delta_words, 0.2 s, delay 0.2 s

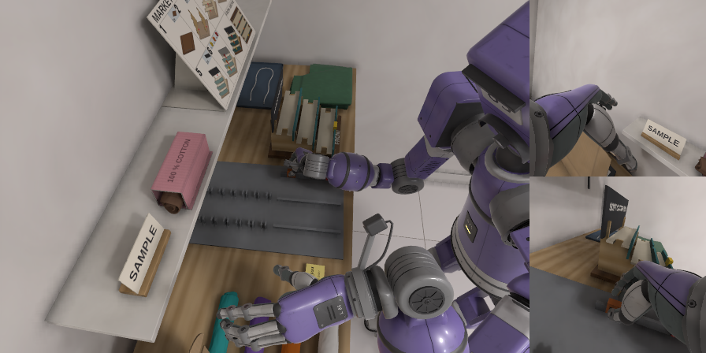R 48 971 824, -35 92 15, 18 -9 98, 25, tips 15 26 124, 23 67 126, 6 66 126, -10 40 66. L -40 508 196, -73 55 41, 63 31 71, 96, tips 15 12 123, 21 -106 124, 4 -106 125, -13 -107 122. Base. Camera 1026, -4 77 63, 100 5 0

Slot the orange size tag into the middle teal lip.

R down 11 tipaway 0 close 14t500506500i500491500m500491500r500500500 L right 0 B500500500
